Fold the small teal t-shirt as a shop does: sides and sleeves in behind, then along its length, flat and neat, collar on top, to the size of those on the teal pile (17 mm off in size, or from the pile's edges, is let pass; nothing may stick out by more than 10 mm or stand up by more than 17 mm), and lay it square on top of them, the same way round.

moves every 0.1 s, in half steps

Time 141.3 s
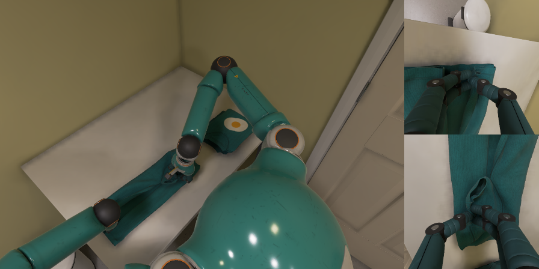C549 R480708381480597517425474561000t500494642i512506644m488507644e521627436 L418712340464589530432454556000t500505643i512492644m488494644e409625264

R502504498 L502502498500500502500
hold
hold
hold
R500498500498500500500t500514493i500488495m500489495 L498500502492500490500t500485491i500513494m500512494
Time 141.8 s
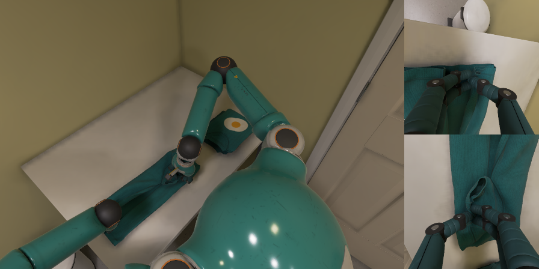C549 R480709381480597517425474561000t500494642i512506644m488507644e520627436 L419712340464588530432453556000t500505643i512492644m488494644e409625264

R498498502496500498500t500504498i500496498m500497499 L496498502484500482500t500495497i500505498m500504498e504478510
R498498502496500494500t500491503i500508502m500507502 L496496504482500478500t500509501i500493501m500492501
R498496502494500492500t500489503i500509502m500509502 L496496504480500476500t500511503i500492502m500491502
R496496500494500492500t500482503i500516502m500516502 L496496502480500474500t500518503i500485502m500484502
